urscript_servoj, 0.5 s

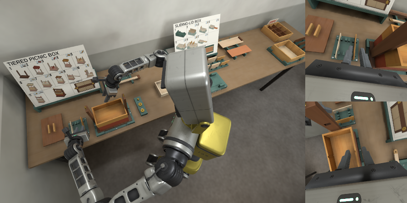R joints 83 23 -76 90 -104 74 16, 530 -1 188, 30 35 -89, 76 -65 0, 36. L joints 56 54 -65 88 -89 37 -26, 586 210 98, 55 -56 -62, -71 -71 0, 22. Torso joints 418. Base. Camera 122 300 958, 16 -46 -87, -90 -43 6
servoj([1.4470, 0.4074, -1.3303, 1.5672, -1.8188, 1.2990, 0.2803]) # right
rq_move(172) # right
servoj([0.9805, 0.9439, -1.1309, 1.5299, -1.5502, 0.6451, -0.4486]) # left
rq_move(204) # left
set_torso([0.418])
set_base([0.000, 0.000, 0.0000])

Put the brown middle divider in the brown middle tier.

servoj([1.3805, 0.7546, -1.2501, 1.8069, -1.7450, 1.2493, 0.1508]) # right
servoj([1.0324, 0.8759, -1.2105, 1.4978, -1.7108, 0.6026, -0.2519]) # left
rq_move(203) # left
